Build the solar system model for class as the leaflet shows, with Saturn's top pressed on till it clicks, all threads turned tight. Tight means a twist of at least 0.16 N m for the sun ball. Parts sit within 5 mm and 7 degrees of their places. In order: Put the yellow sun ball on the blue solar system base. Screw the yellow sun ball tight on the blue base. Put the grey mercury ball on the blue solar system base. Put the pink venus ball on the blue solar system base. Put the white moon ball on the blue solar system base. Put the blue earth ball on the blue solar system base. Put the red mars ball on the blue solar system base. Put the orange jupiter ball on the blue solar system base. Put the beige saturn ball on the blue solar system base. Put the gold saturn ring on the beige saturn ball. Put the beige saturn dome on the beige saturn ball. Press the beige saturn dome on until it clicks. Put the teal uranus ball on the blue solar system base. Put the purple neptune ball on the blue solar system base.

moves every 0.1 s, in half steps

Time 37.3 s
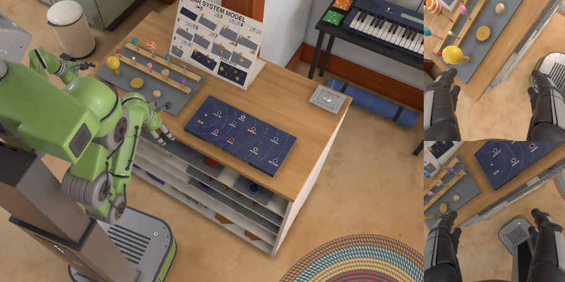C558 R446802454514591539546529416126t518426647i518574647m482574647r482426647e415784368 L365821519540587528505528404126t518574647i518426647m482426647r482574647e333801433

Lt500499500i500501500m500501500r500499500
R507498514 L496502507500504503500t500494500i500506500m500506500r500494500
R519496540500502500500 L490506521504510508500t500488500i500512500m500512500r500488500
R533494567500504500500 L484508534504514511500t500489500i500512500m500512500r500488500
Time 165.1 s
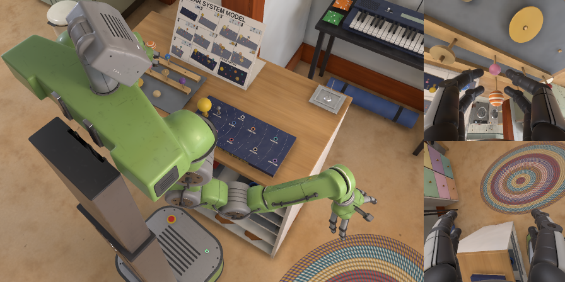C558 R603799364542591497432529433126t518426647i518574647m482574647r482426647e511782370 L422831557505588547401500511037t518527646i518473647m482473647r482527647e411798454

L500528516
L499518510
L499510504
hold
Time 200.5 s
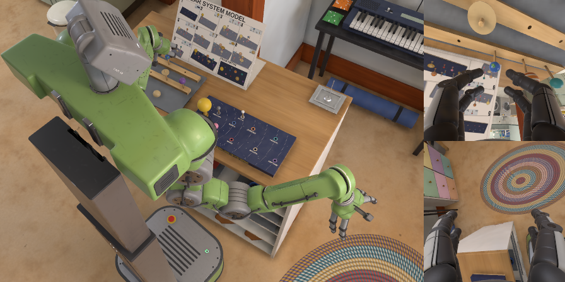C558 R603799364542591497432529433126t518426647i518574647m482574647r482426647e512782370 L442825565512584553403500524039t518527646i518473647m482473646r482527647e416795461

hold
L498498499
L499500502
L501514508
L501528517
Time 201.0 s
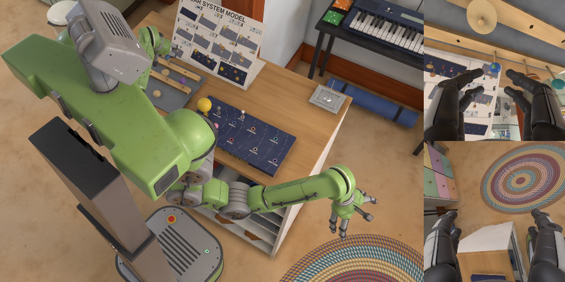C558 R603799364542591497432529433126t518426647i518574647m482574647r482426647e512782370 L442826566512584553403500524039t518527646i518473647m482473646r482527647e416795461

L503532518
L501524517
L501518508
L499508504
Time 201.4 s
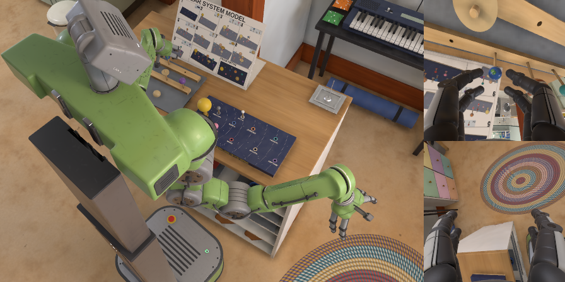C558 R603799365542591497432529433126t518426647i518574647m482574647r482426647e512782370 L443832570512584552403500524039t518527646i518473647m482473646r482527647e416795463

L499502502
hold
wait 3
L499500502t500496500i500505500m500505500r500495500
hold
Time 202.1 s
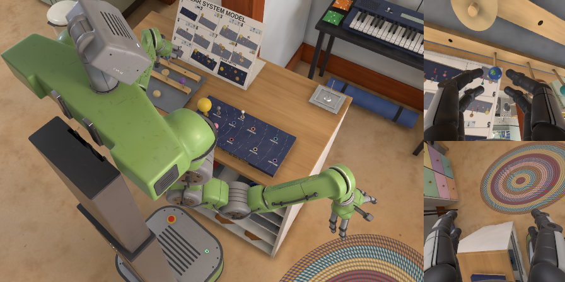C558 R603799364542591497432529433126t518426647i518574647m482574647r482426647e512782370 L443832570512584553403500524037t518527646i518473646m482474646r482526647e416795464

L499498502t500496500i500505500r500495500
Lt500496500i500505500m500505500r500495500
Lt500496500i500505500m500505500r500495500
L498500499t500496500i500505500r500495500
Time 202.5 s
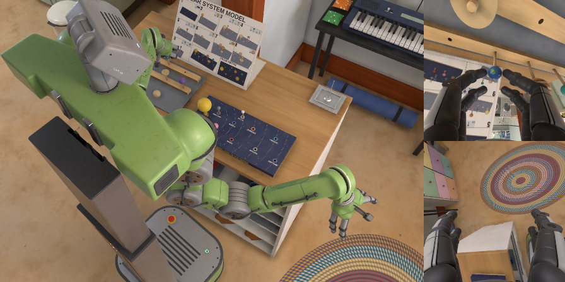C558 R603799364542591497432529433126t518426647i518574647m482574647r482426647e512782370 L443832570512584553403500524025t518521646i518480647m482480646r482520647e417795464

Lt500496500i500505500m500505500r500495500
Lt500501500i500501500m500505500r500495500
Lt500501500i500499500m500505500r500495500
Lm500505500r500494500
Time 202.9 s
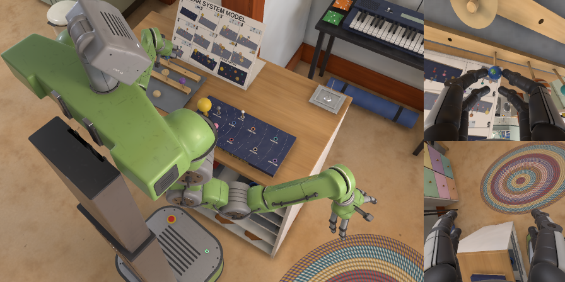C558 R603799364542591497432529433126t518426647i518574647m482574647r482426647e512782370 L443832570512584553403500524024t518521647i518481647m482485646r482514647e417795464

Lm500505500r500494500
Lm500505500r500494500
Li500501500m500505500r500494500
Lm500505500r500495500
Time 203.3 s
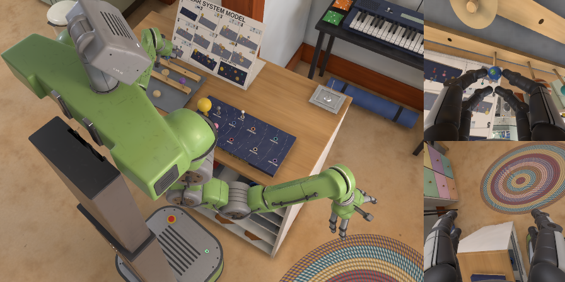C558 R603799364542591497432529433126t518426647i518574647m482574647r482426647e512782370 L443832570512584553403500524024t518521647i518480647m482491647r482508647e417795464

Lm500505500
Lt500491498i500513496m500511495r500488494
Lt500482493i500525489m500523487r500476486
Lt500476490i500533483m500530480r500468479
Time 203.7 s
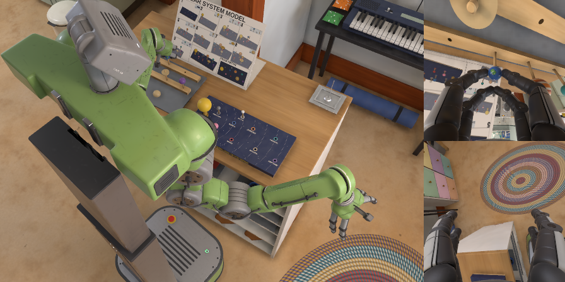C558 R603799364542591497432529433126t518426647i518574647m482574647r482426647e512782370 L443832570512584553403500524020t518519646i518483646m482494646r482505647e417795464

hold
L498498499t500478490
L498490499m500529481
L498482499
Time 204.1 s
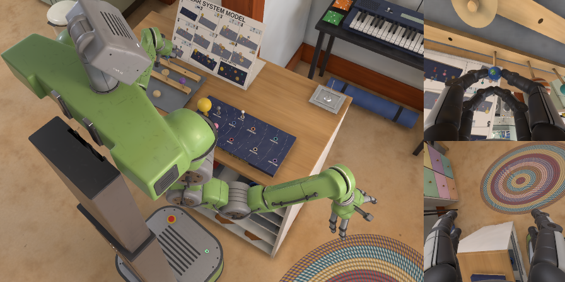C558 R603799364542591497432529433126t518426647i518574647m482574647r482426647e512782370 L443831570512584553403500524018t518518646i518483646m482495646r482504646e417795464

L498478499
L498478499
L498474499
L503470497498502499500
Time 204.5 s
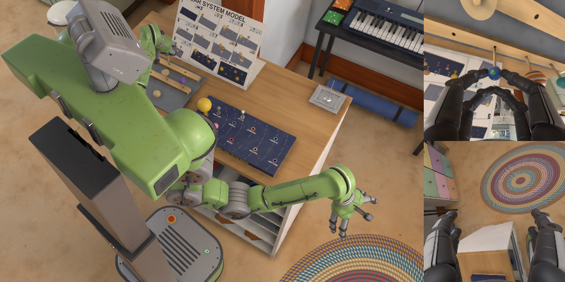C558 R603799364542591497432529433126t518426647i518574647m482574647r482426647e512782370 L443826570513584553403500524018t518518646i518483646m482495646r482504646e417794465

L516462493498504499500
L536456486500508500500
L554452470500514500500
L567452455500518500500
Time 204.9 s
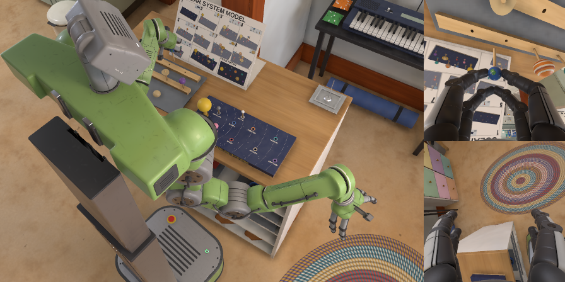C558 R603799365542591497432529433126t518426647i518574647m482574647r482426647e512782370 L452818566517584551405500531018t518518646i518483646m482495646r482504646e419793466

L575458443500520500500
L577464434500520500500
L575472427498522499500
L572478424498522499500
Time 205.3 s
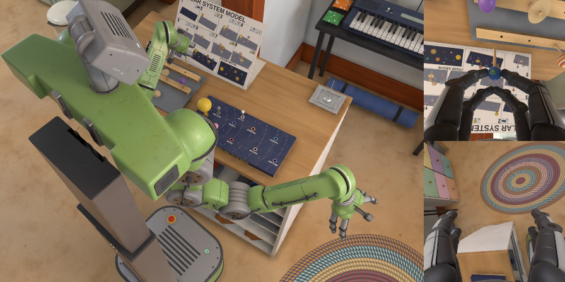C558 R603799364542591497432529433126t518426647i518574647m482574647r482426647e512782370 L468811552524584549410500545018t518518646i518483646m482495646r482504646e421793461

L573484423500524500500e508508475
L571488422500524500500e508508475
L568492419498526499500e505506475
L567494418498526499500e503504474
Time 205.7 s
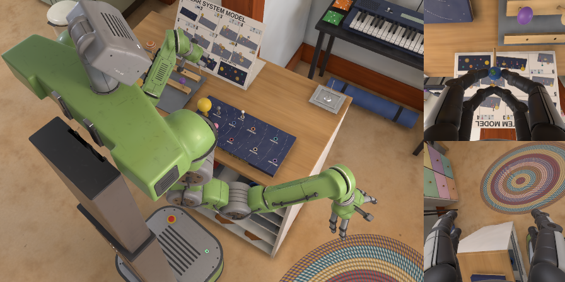C558 R603799364542591497432529433126t518426647i518574647m482574647r482426647e512783370 L483808536532584544419499559018t518518646i518483646m482495646r482504646e423794456

L564500415498526499500e501506474
L564504415498526499500e502504476
L562508414498526499500e501504477
L561510415498526499500e500504479
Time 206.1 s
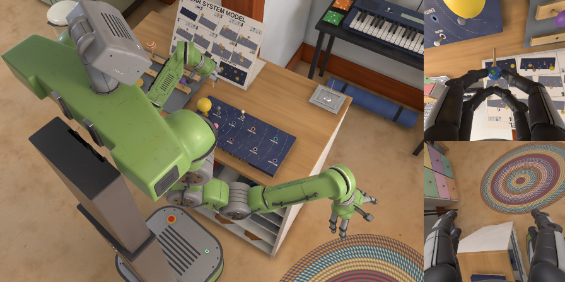C558 R603799364542591497432529433126t518426647i518574647m482574647r482426647e512783370 L497809518539584537431499573018t518518646i518483646m482495646r482504646e423795450

L559514414498526499500e500506479
L558518413498526499500e498506480
L554524415498526499500e497508482
L553530416500526500500
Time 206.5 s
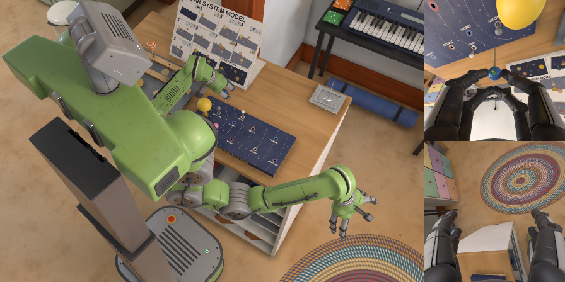C558 R603799364542591497432529433126t518426647i518574647m482574647r482426647e512783370 L510814500545584529446500584018t518518646i518483646m482495646r482504646e423796446

L546534421500524500500
L538536430500522497500
L524538453498514499500
L515534473498508499500
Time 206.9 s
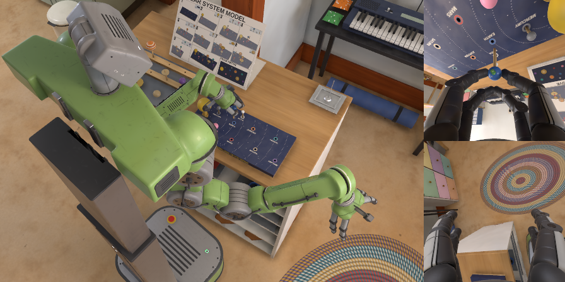C558 R603799364542591497432529433126t518426647i518574647m482574647r482426647e512783370 L518822487548585524457499590018t518518646i518483646m482495646r482504646e422798443

L506522490
L501508496
hold
L496500499
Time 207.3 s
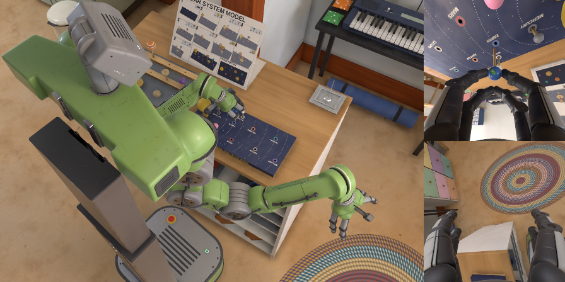C558 R603799364542591497432529433126t518426647i518574647m482574647r482426647e512783370 L519824486549584523458500591018t518518646i518483646m482495646r482504646e422798443

hold
L497500500
hold
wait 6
L488502498
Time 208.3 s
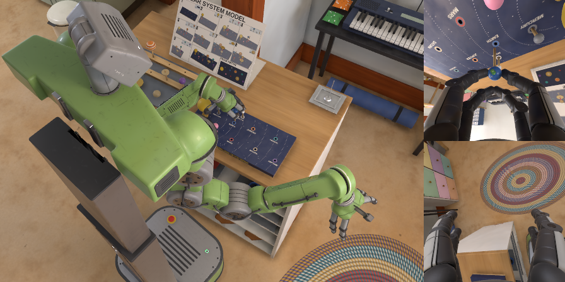C558 R603799364542591497432529433126t518426647i518574647m482574647r482426647e512783370 L518824486549584523458500591018t518518646i518483646m482495646r482504646e422798443

L481504497
L484506497
L491506498
L497506500
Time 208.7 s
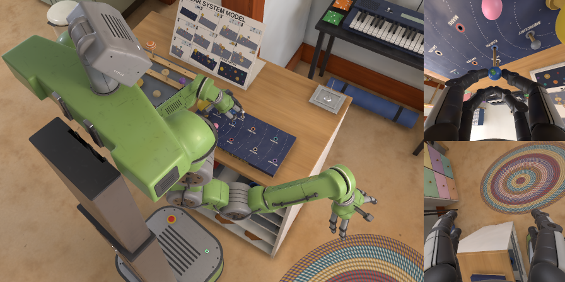C558 R603799364542591497432529433126t518426647i518574647m482574647r482426647e512783370 L516825485549584523458500591018t518518646i518483646m482495646r482504646e419799442

L499504502
L500502503
hold
hold
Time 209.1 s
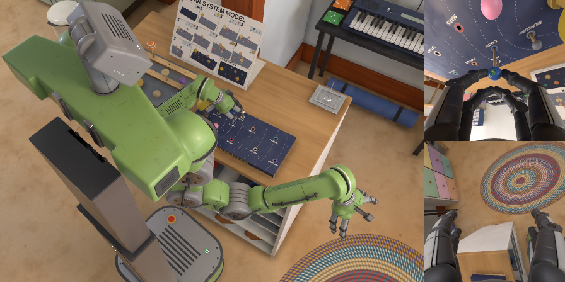C558 R603799364542591497432529433126t518426647i518574647m482574647r482426647e512783370 L517826486549584523458500591018t518518646i518483646m482495646r482504646e419799442

L497500500
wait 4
L500502500
L500504500
L500504500
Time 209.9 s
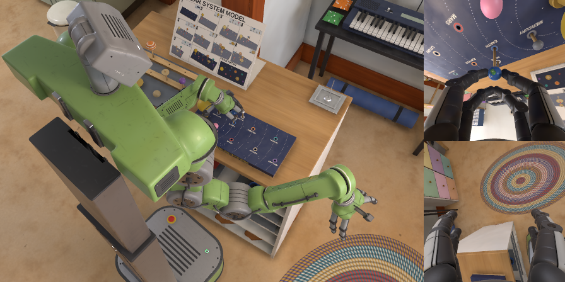C558 R603799364542591497432529433126t518426647i518574647m482574647r482426647e512783370 L517827486549584523458500591018t518518646i518483646m482495646r482504646e420799442

L500502500
L500502500
L499502502
L497502500
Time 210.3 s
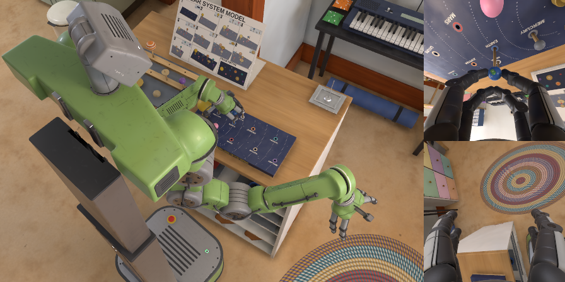C558 R603799364542591497432529433126t518426647i518574647m482574647r482426647e512783370 L518828486549584523458500591018t518518646i518483646m482495646r482504646e420799442

L497502500
L496504499
hold
hold
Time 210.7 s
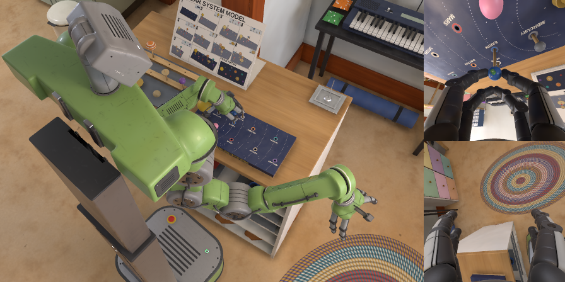C558 R603799364542591497432529433126t518426647i518574647m482574647r482426647e512783370 L517828486549584523458500591018t518518646i518483646m482495646r482504646e419799442

hold
L497500500
L496504499
L496508499
L497510500
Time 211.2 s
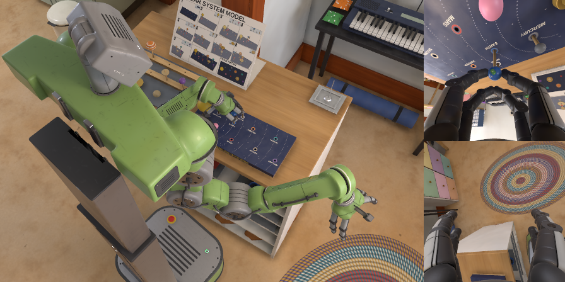C558 R603799364542591497432529433126t518426647i518574647m482574647r482426647e512783370 L517829486549584523458500591018t518518646i518483646m482495646r482504646e419799442

L497510500
L497510500t500478489i500531485
L497508500
L497506500
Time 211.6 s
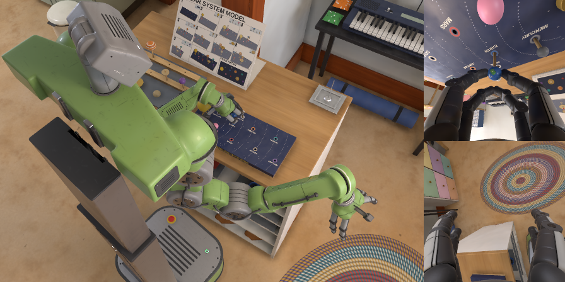C558 R603799364542591497432529433126t518426647i518574647m482574647r482426647e512783370 L517832486549584523458500591018t518517646i518483646m482495646r482504646e419799441

L497504500
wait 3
Lt500489496i500517494m500516492r500483492
Lt500501500i500501500m500501500r500499500
Li500499500m500499500r500501500
